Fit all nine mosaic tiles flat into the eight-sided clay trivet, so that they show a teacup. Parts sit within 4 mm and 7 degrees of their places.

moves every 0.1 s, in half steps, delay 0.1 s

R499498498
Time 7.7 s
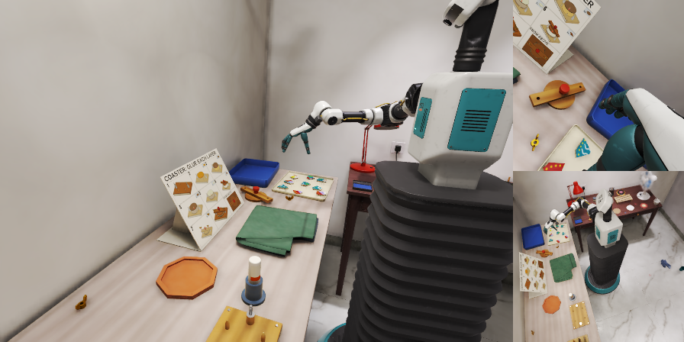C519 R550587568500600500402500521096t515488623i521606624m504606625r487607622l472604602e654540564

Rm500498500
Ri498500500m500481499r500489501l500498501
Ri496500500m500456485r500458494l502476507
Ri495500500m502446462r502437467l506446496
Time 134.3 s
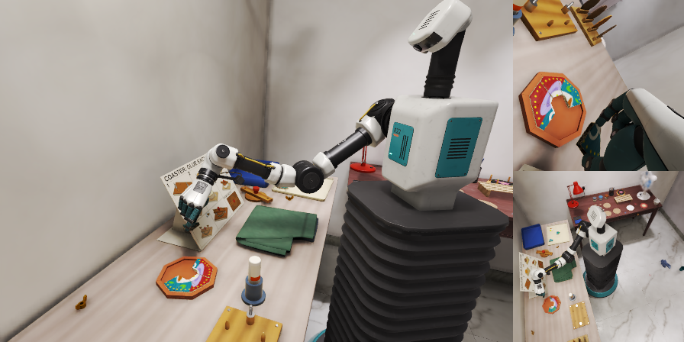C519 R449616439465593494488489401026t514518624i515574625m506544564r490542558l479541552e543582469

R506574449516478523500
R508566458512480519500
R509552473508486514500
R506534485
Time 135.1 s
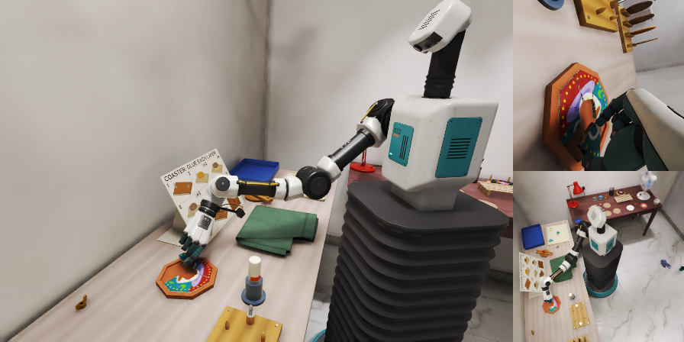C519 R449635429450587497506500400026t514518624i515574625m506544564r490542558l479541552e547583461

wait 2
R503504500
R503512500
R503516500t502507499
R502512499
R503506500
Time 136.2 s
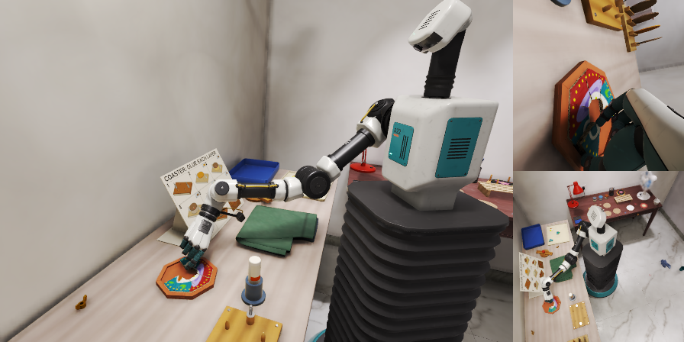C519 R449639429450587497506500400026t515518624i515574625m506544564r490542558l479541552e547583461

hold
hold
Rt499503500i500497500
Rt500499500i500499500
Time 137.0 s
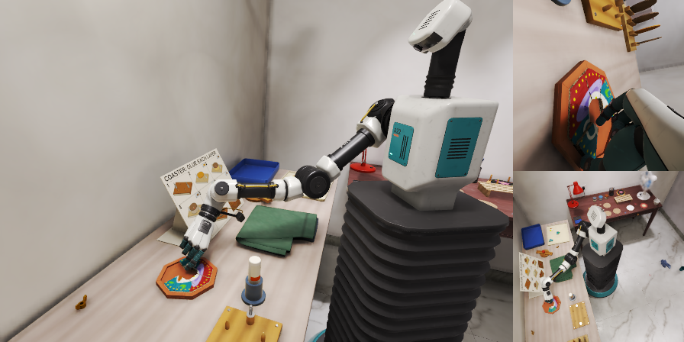C519 R449639429450587497506500400030t515515624i515576625m506544564r490542558l479541552e546583461

Ri500502500m500499506r500498503l500500503
Rm500499507r500497504l500499503
Rm500500506r500498503
R503496500m500500504r500500502l500500502
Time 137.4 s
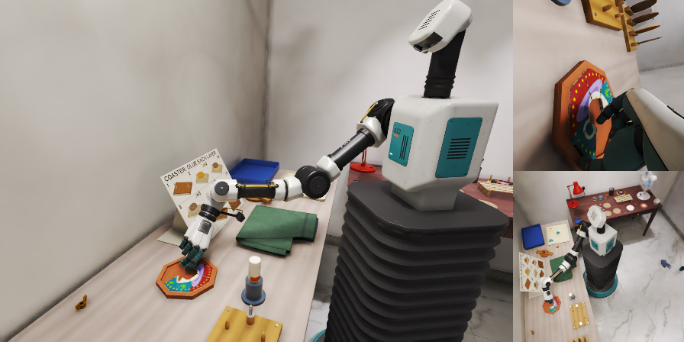C519 R449639429450587497506500400031t515514624i515579625m506543571r490540561l479540555e546583461

R501496504r500500502l500500502
R501498507r500500502
R499498508r500500502l500500502
R500496510
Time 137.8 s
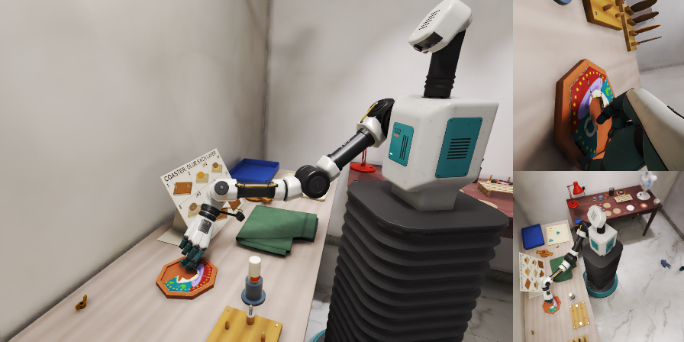C519 R449640430450587497506500400031t515514624i515579625m506543574r490539564l478540557e546583462

Rr500501501
R502496503500498500500r500501501l501499501
R503492498
R503486495
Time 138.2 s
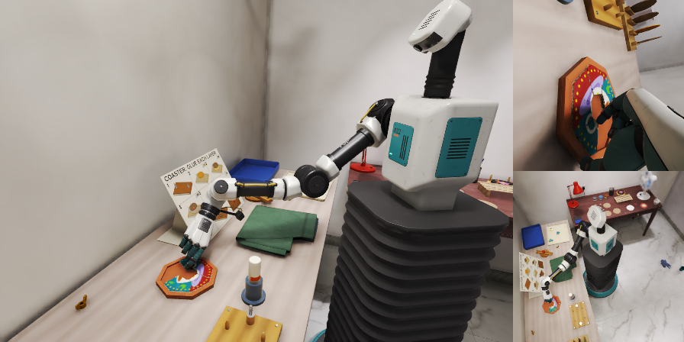C519 R449639432450587497507500400031t515514624i515579625m506543574r490540565l479539559e546583463

R504486492
hold
hold
hold
R504482502t500497500i500504500
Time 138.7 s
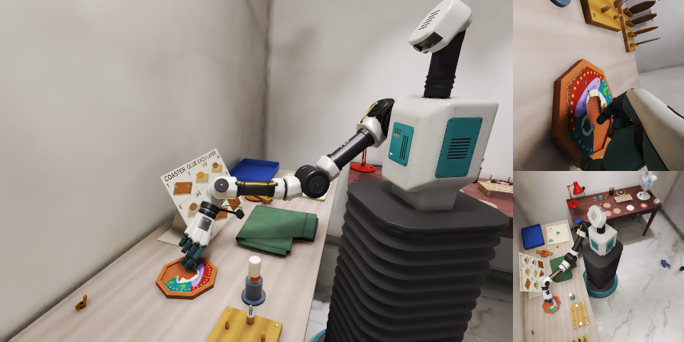C519 R449638431450587497507500400031t515514624i515579625m506543574r490540566l479539559e546583462

R505466506499502498500
R514450517492502493500
R523442536489502489500
R537442560485502484500
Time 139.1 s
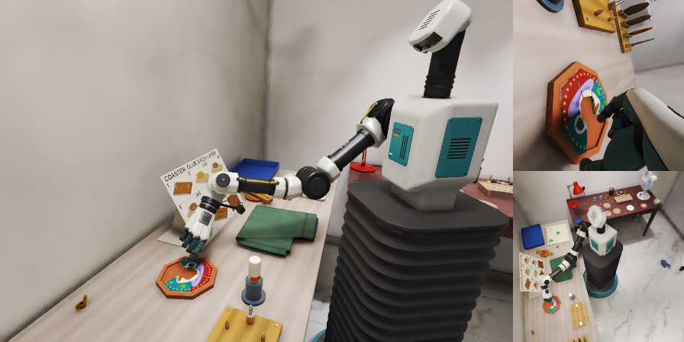C519 R449634432451587496506499400035t515512624i515582625m506543574r490540566l479539559e547585464

R550452580482500484500
R556466594483498485500
R559478598485496487500
R560490600487494490500
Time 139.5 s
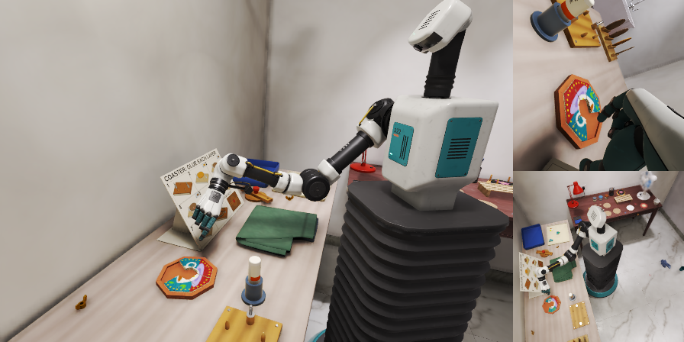C519 R459623447461591485505486401036t515512624i515583625m506543574r490540566l479539559e552592477

R560500600489494493500
R559506598492494496500
R559506601493494498500
R558506600493496501500
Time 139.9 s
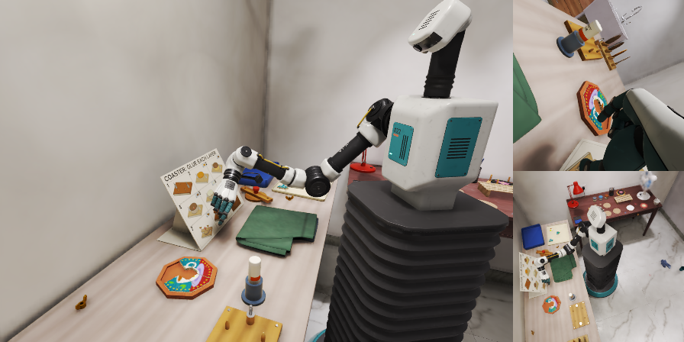C519 R472623468466591477508478403036t515512624i515583625m506543574r490540566l479539559e561597499

R559506601494496502500
R562502599
R562498599496498501500
R561492597
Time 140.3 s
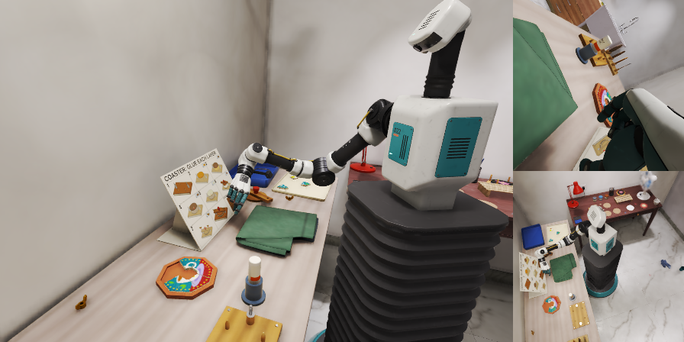C519 R482624486466590473510475404036t515512624i515583625m506543574r490540566l479539559e573594523

R559488598497502500500
R556482598499504498500
R554478598500506497500
R549472599503506495500
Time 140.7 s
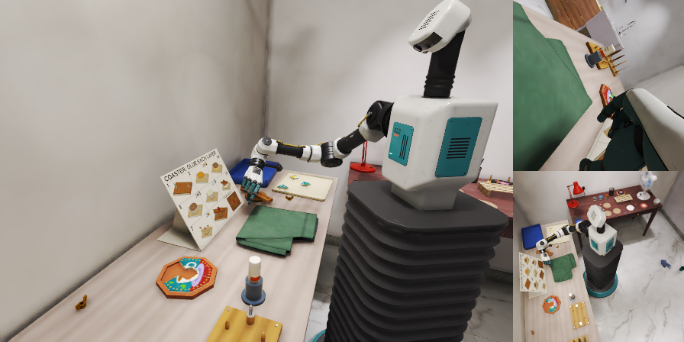C519 R496622509466589471509473404036t515512624i515583625m506543574r490540566l479539559e586580545

R545472600507508492500
R543474601509508488500
R542476599510506484500
R546482601512504480500
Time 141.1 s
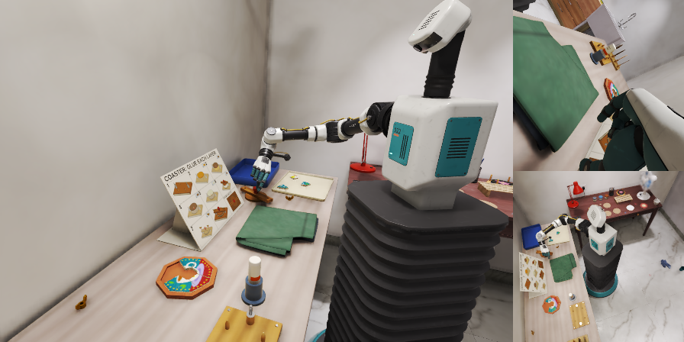C519 R506618530469592476503476403036t515512624i515583625m506543574r490540566l479539559e593557559

R551490597511504479500
R558500594510504477500
R563506590507504477500
R568512587504504479500
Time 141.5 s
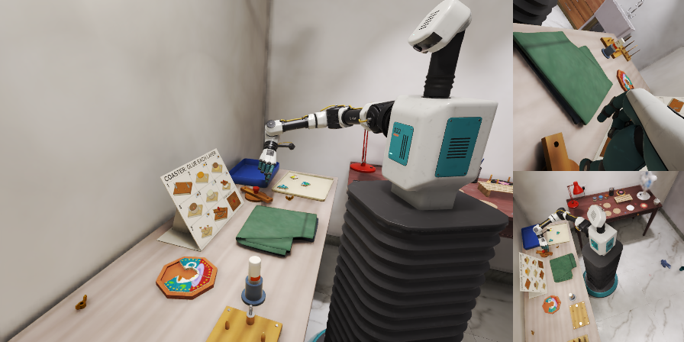C519 R515616548480597483497483402036t515512624i515583625m506543574r490540566l479539559e593543562

R571520584504506482500
R571528584505510491500
R567536582507512502500
R554540585513514513500
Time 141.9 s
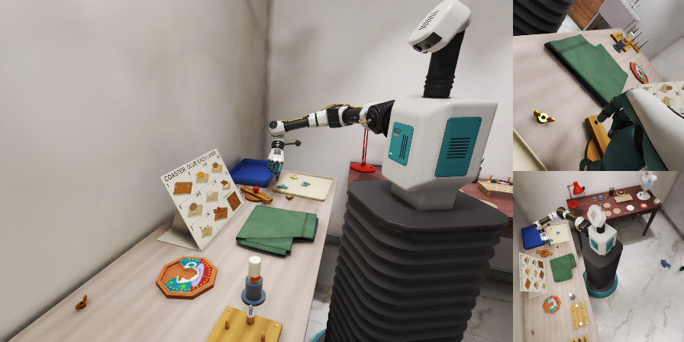C519 R530621570492599487490487401036t515512624i515583625m506543574r490540566l479539559e593542563

R542544584518516519500
R532546574519514521500
R524542557519510518500
R515532532513506510500
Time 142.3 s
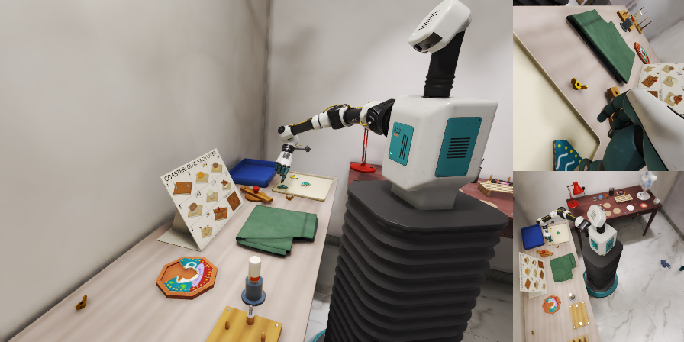C519 R539631588480598499481495402036t515512624i515583625m506543574r490540566l479539559e595544563

R508520514507502505500
R503508500
R502502496
hold
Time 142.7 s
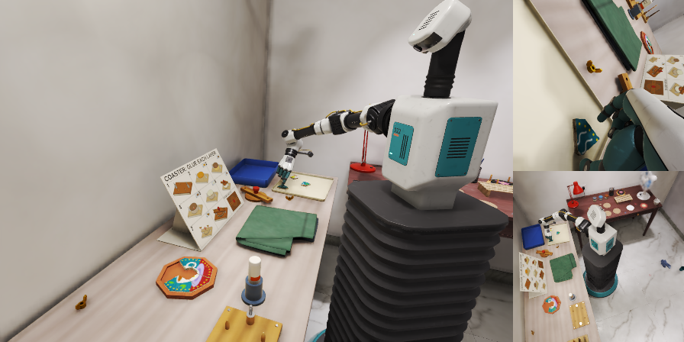C519 R541637593475597504479499402036t515512624i515583625m506543574r490540566l479539559e597550562

hold
R502494493
hold
hold
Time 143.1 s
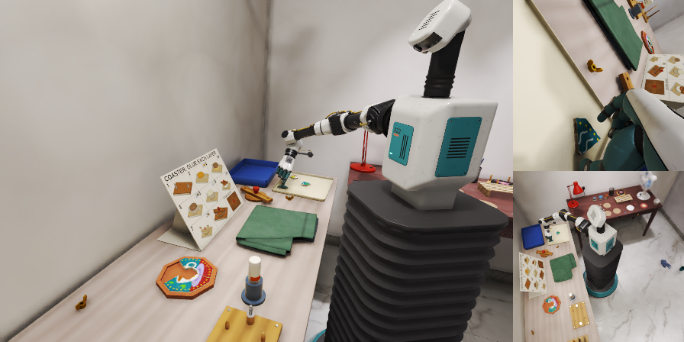C519 R541637593475597505479499402036t515512624i515583625m506543574r490540566l479539559e597550561

R501502494
R499512493503500500500
R499516493
R501510494
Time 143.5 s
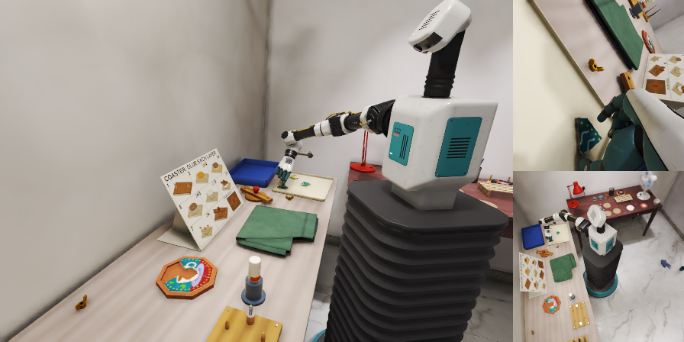C519 R540639593475597505479500402036t515512624i515583625m506543574r490540566l479539559e597552561

R502506493
R502502493
hold
hold
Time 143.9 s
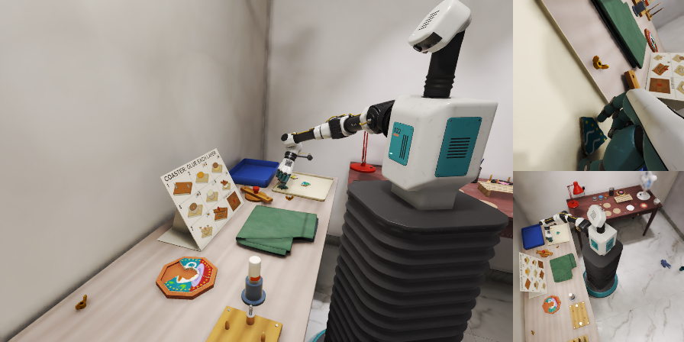C519 R540641593475597506479500402036t515512624i515583625m506543574r490540566l479539559e597555560

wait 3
R502492493
hold
hold
R502494493
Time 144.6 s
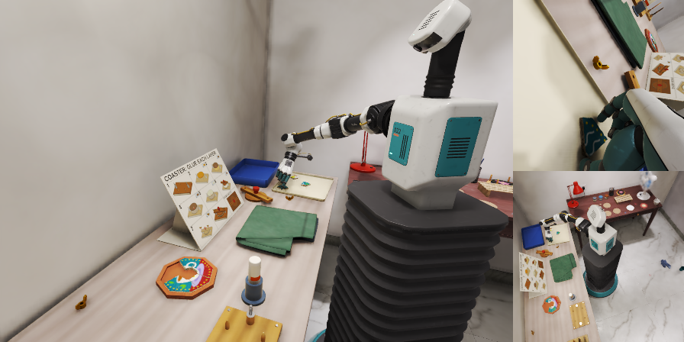C519 R540641593475597506479500402036t515512624i515583625m506543574r490540566l479539559e597554560

hold
hold
Rt500506500i500495500
hold
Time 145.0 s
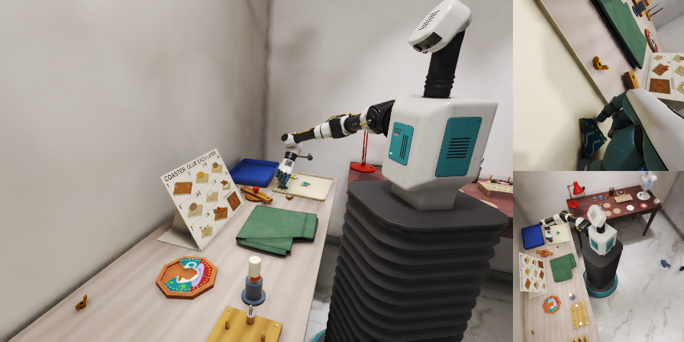C519 R540641593475597506479500402036t515512624i515583625m506543574r490540566l479539559e597554560

Ri500495500
Rt500504500i500495500
Ri500495500
Rt500499500i500499500
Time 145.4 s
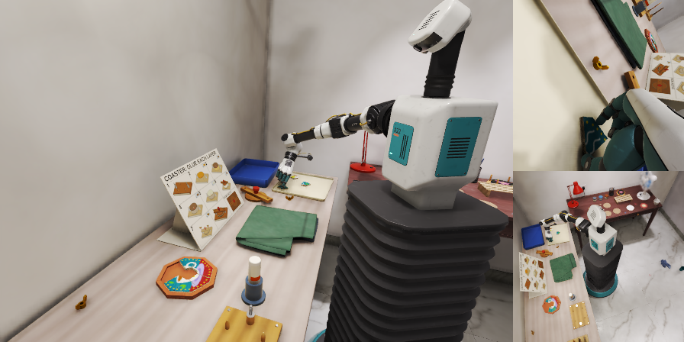C519 R540641593475597506479500402027t515517624i515577625m506543574r490540566l479539559e597554560

Rt501503500i501497500
Rt501507499i501494499m500500497r500500497l500500498
hold
Rt501508499i501493499m500500497l501500497
Rm500500497r499500497
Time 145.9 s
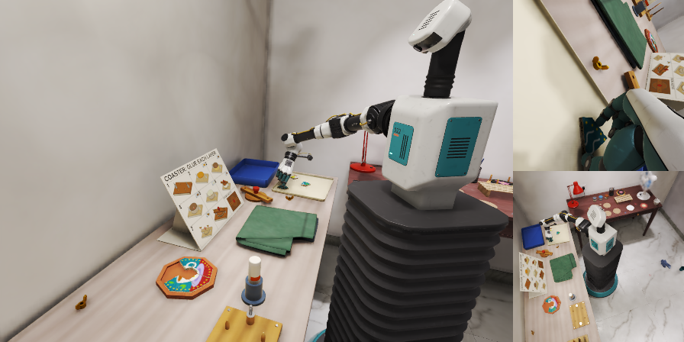C519 R540641593475597506479500402025t515518624i515575625m506543571r491540563l479539558e597554560

Rm500500497l500500498
Ri500493499m500500497r500500497l500500498
R502494496
R502486496m500500497r500501498l500501498
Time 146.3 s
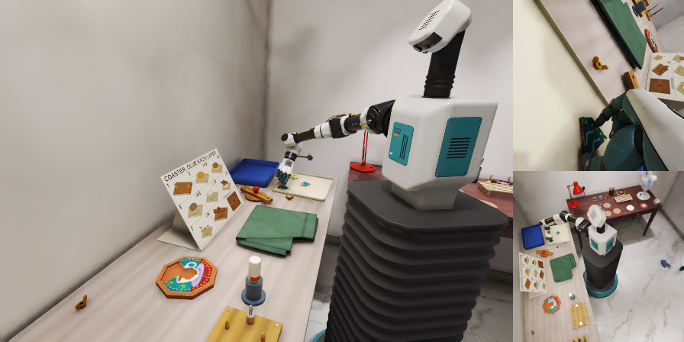C519 R540641593475597506479500402025t515519624i515575625m507543568r490540560l479539555e597554560

R501476494
R498458494502500493500
R495442491505502486500m500501499r500501499l500501499
R483432485507504477500
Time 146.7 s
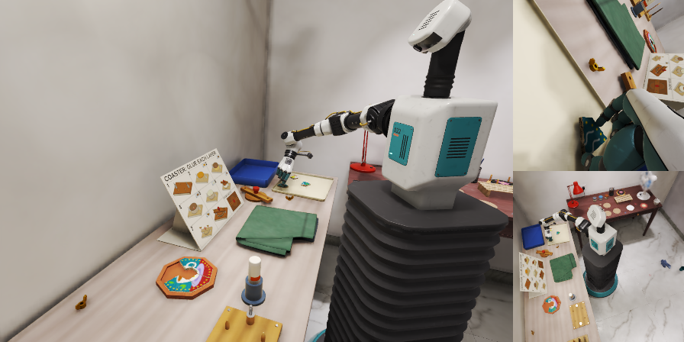C519 R540639593475597506479500402025t515519624i515574625m507543565r490541559l479540553e597549562

R471432479511506471500
R459434471510508474500
R450438463508508478500
R446442453506506485500
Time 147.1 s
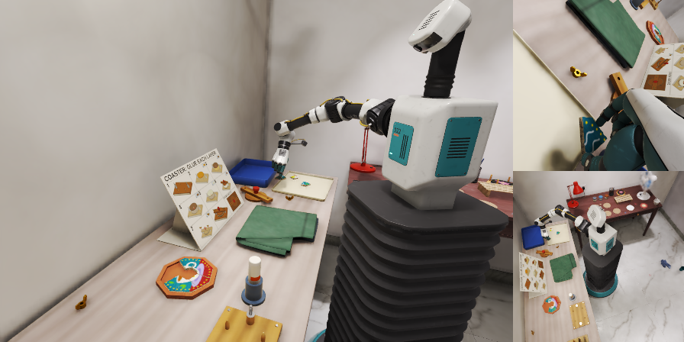C519 R534625590494599513476511404025t515519624i515574625m507544564r490542558l478541552e591533563

R444446448507504492500
R441446444506506495500
R435448436508510497500
R434454432506516498500
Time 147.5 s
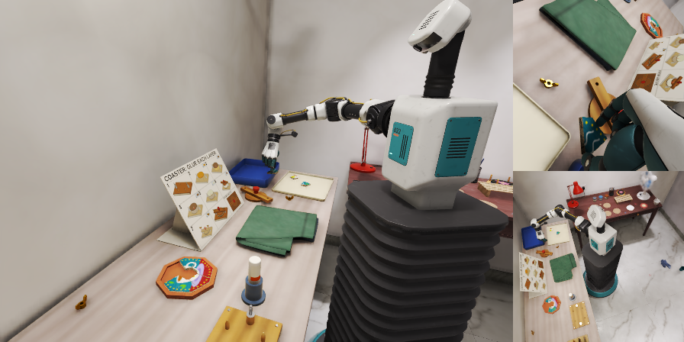C519 R522614581503598517473518405025t515519624i515574625m507544564r490542558l478541552e591536563

R437460432506520498500
R439470428503524495500
R444482425504528492500
R445496416503532490500
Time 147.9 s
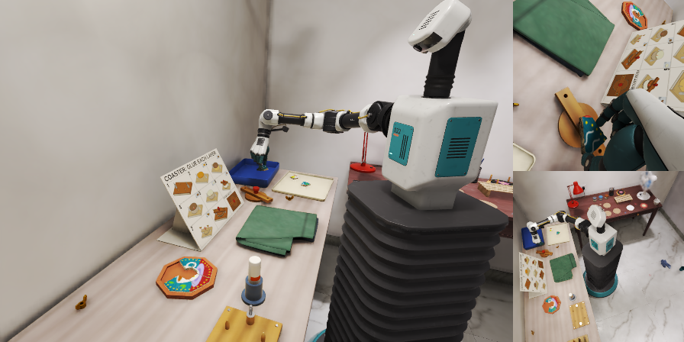C519 R509606567508598521462522410025t515519624i515574625m507544564r490542558l478541552e588552559

R447504412501534489500
R449508403503536488500
R451510399505536486500
R454512399506536488500
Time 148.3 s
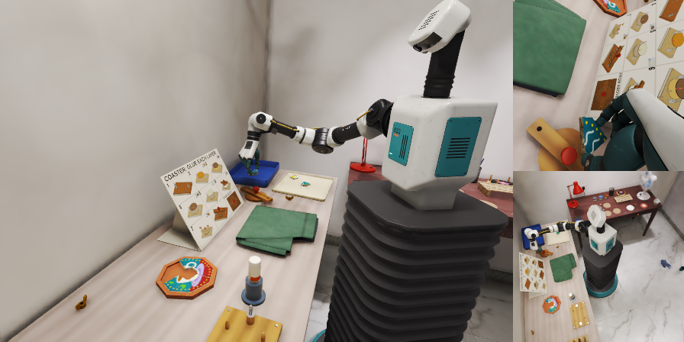C519 R499607552519596519446526420025t515519624i515574625m507544564r490542558l478541552e575571546

R457514399507536492500
R462512400509536495500
R466508402510536497500
R469502408511534501500
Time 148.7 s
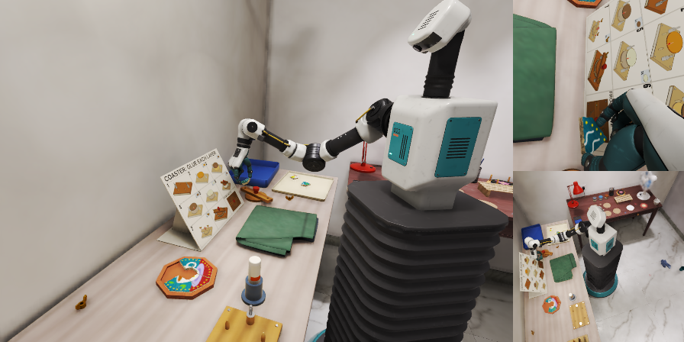C519 R488610529532594515428534440025t515519624i515574625m507544564r490542558l478541552e563584527

R473502414514534505500
R478498420513534507500
R484494424515532509500
R488490433513530510500t499507499r499501499
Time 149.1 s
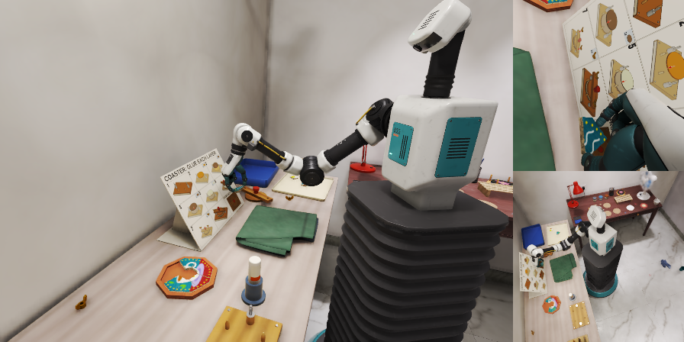C519 R482611511534593515415537463025t515519624i515574625m507544564r490542558l478541552e556591506

R492490445511526511500
R498490461509520508500
R500492474507512505500
R500494487505506503500
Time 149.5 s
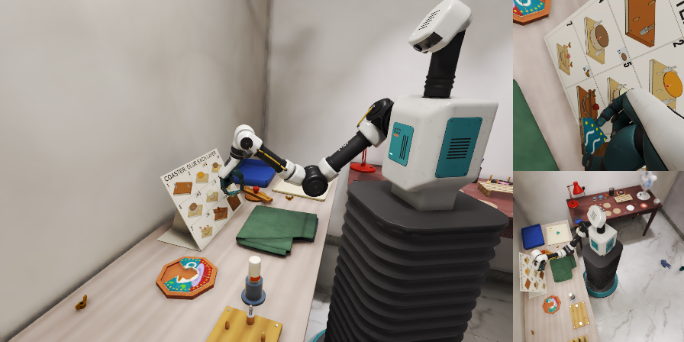C519 R480610499530594516407533483025t514519624i515574625m507544564r490542557l478541552e555595491

R501496494
hold
R503496498500500500500
hold
Rt502507499
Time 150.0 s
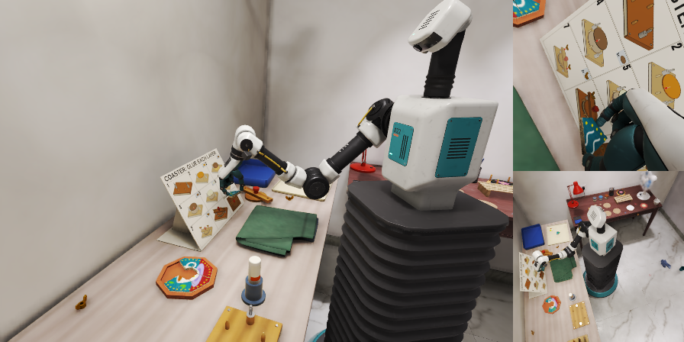C519 R480609498529594517406532486025t514519624i515574625m507544564r489542557l478541552e555595488

hold
hold
hold
R500498500
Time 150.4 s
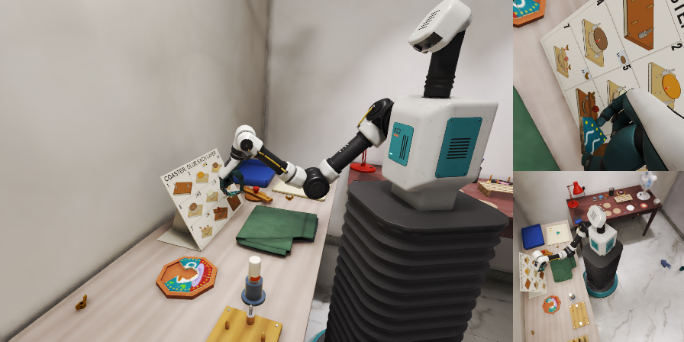C519 R480609498529594517406532486025t515519624i515574625m507544564r489542557l478541552e555595488

R501500502
hold
hold
hold
B501502500
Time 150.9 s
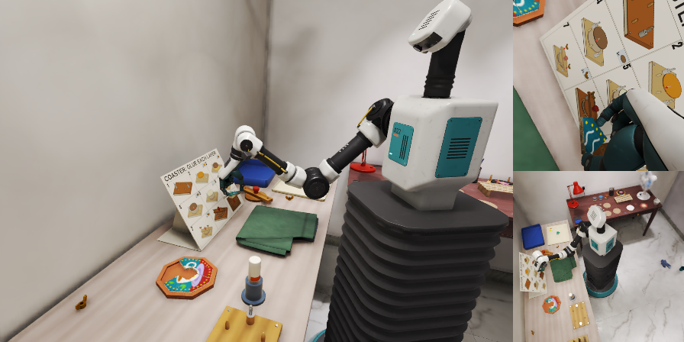C519 R480610498529594517406532486025t515519624i515574625m507544564r489542557l478541552e556595488

B504510499
B508524498
B513538498
B517548497
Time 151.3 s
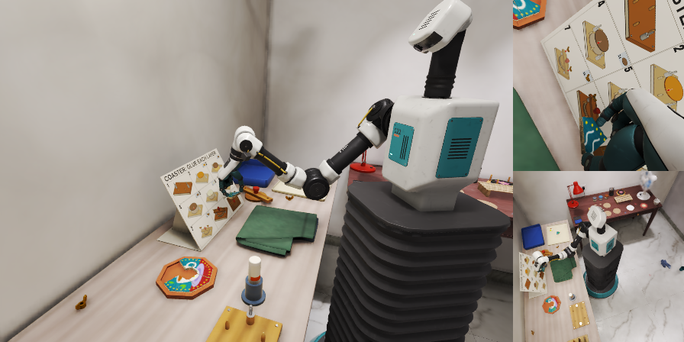C519 R479610495529594516406531487025t515519624i515574625m507544564r489542557l478541552e555595483

B519553497
B518553497
B516547497
B513538497
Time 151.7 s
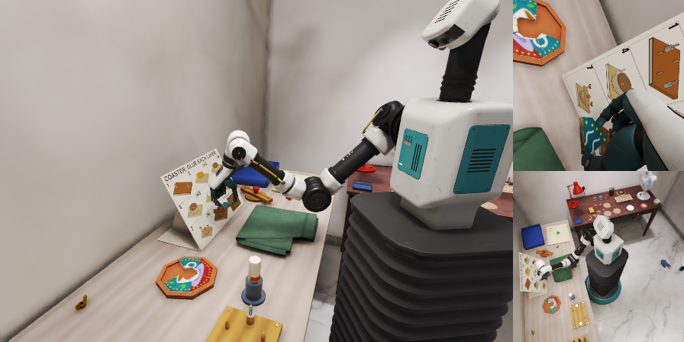C519 R475610473529594517406532487025t515519624i515574625m507544564r489542557l478541552e550595460

B509525498
B504511500
hold
Rt499507499
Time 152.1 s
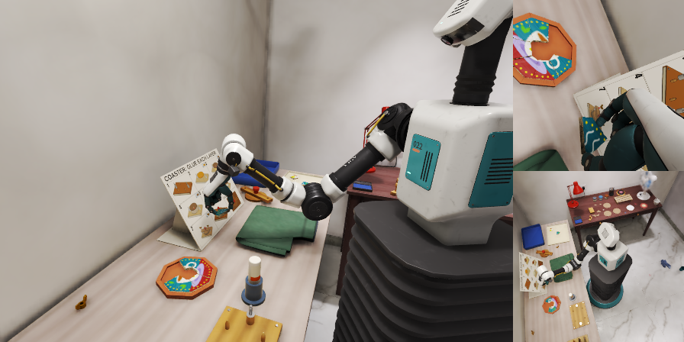C519 R472610459530594517406532488025t515519624i515574625m507544564r489542557l478541552e548595450

hold
hold
hold
hold
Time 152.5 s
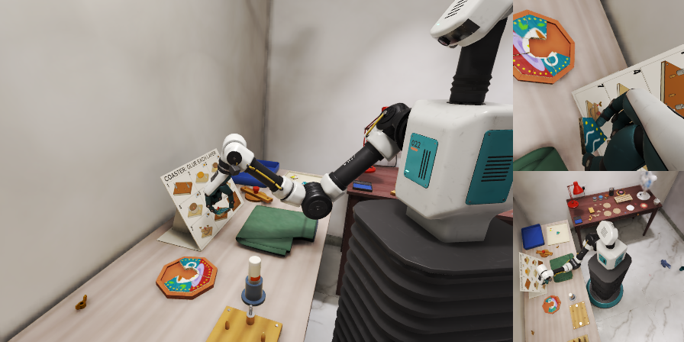C519 R472610462529594516406532488025t514519624i515574625m507544564r489542557l478541552e548595450

hold
hold
R494500492
R482506481500500503500
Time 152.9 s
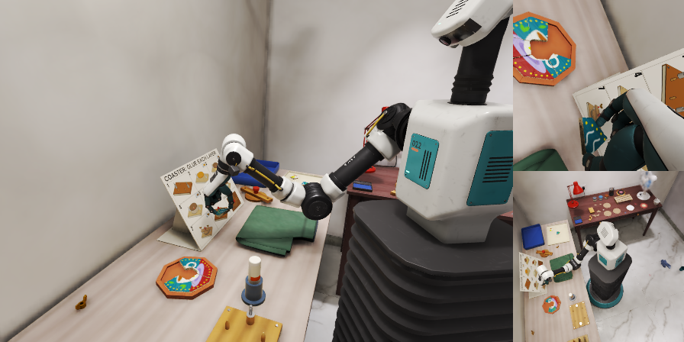C519 R472610460529594517406532488025t514519624i515574625m507544564r489542557l478541552e548595449

R469512466502498506500
R460520455503498508500t502507499
R452526441503498510500
R446532431503500510500
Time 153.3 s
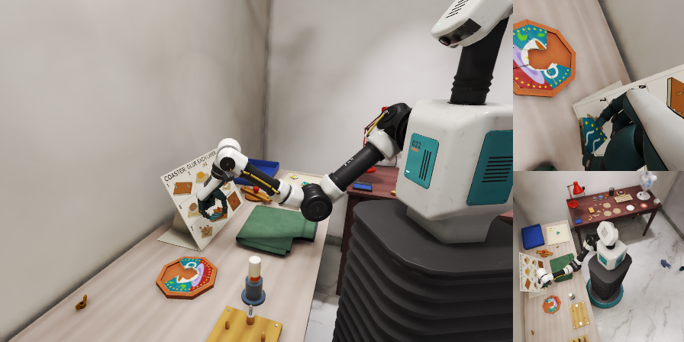C519 R465613455527595518405529487025t514519624i515574625m507544564r489542557l478541552e545594443

R445532426504500512500
R444530422508500514500
R446530421508498517500
R446528418508498519500
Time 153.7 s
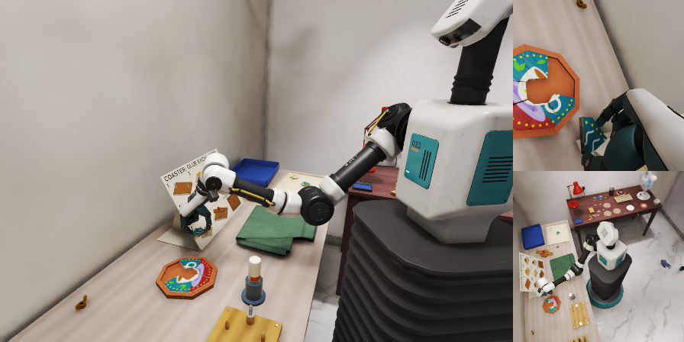C519 R453620441520596521403522488025t515519624i515574625m507544564r489542557l478541552e542590431

R450528417506496523500
R456528418505496526500
R469534428501496524500
R478536443499496518500
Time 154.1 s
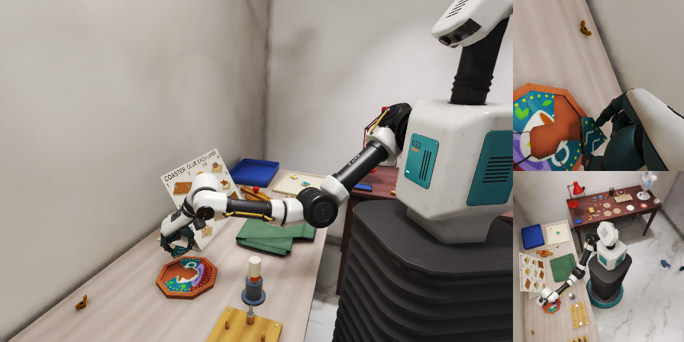C519 R443626426507596525401511487025t515519624i515574625m507544564r489542557l478541552e541586420

R490536467499496511500
R496526485
R501514494500500503500
R502504499
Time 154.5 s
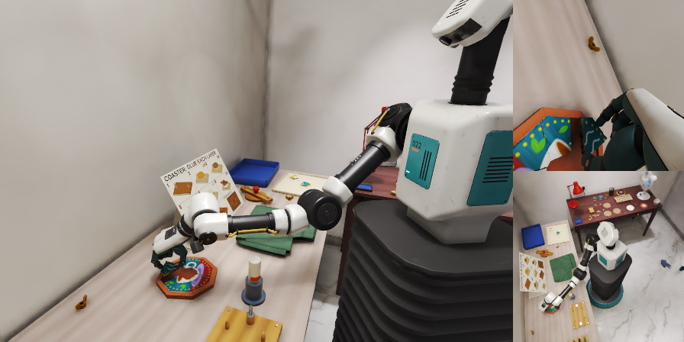C519 R438634416497597525401501484025t515519624i515574625m507544564r489542557l478541552e542586417

hold
hold
hold
R503504498t499507499
R503512498
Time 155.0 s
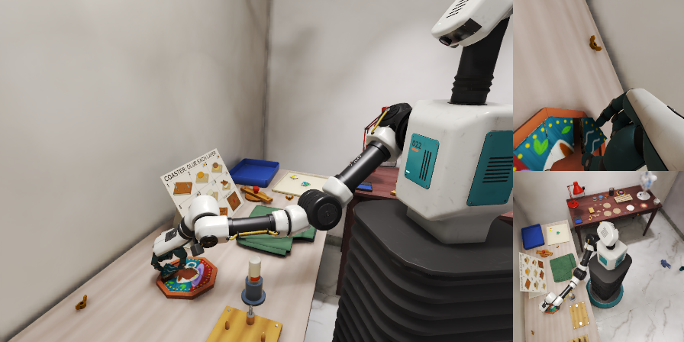C519 R438635416496597525401500484025t515519624i515574625m507544564r489542557l478541552e542586417

R503514498
R502512499
R502506499
R502502499
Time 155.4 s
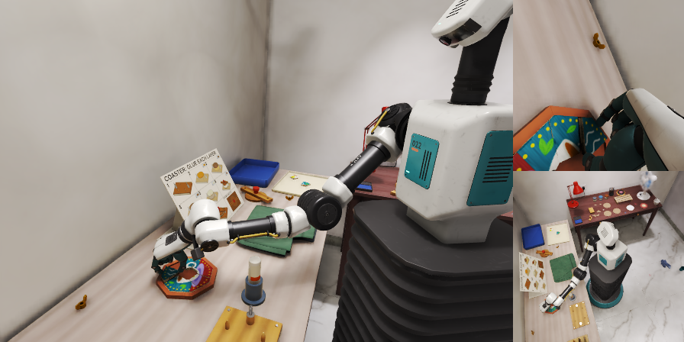C519 R438639416496597525401500484025t514519624i515574625m507544564r489542557l478541552e542586417

hold
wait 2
Rt501503500i501497500
Rt501500500i500499500
Rt500498500i500502500
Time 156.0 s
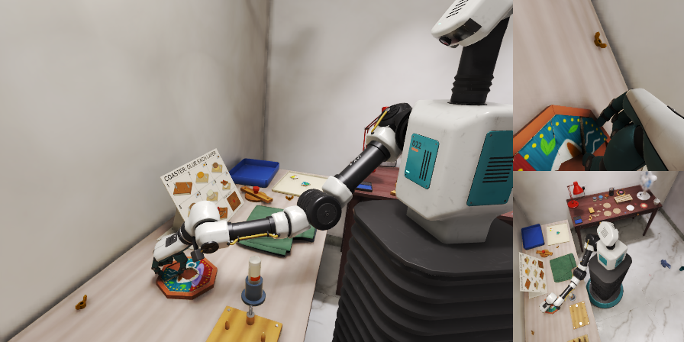C519 R438639416496597525401500484026t514519624i515575625m507544564r489542557l478541552e542586418

Rt500497500i500504500
Ri500503500
Rt500498500m500500502r500499502l500500501
Rm500499506r500500503l501498503
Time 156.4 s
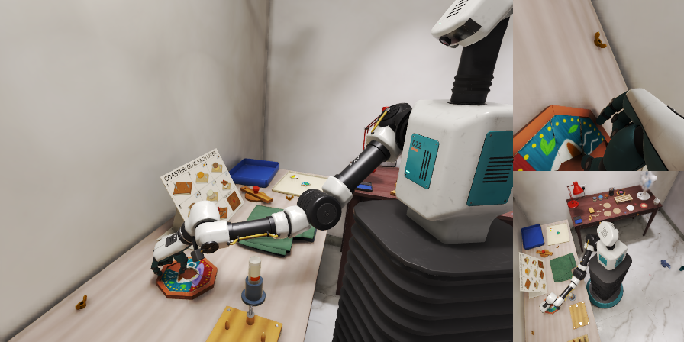C519 R438639416496597525401500484030t514516624i515578625m507544564r489542557l478541552e542586418

Rt501499500m500500506r500500504
R502498499i500501500m500500506r500500504l501498503
R500498497m500500504r500500503l501499503
R498496497m500500503l500500502
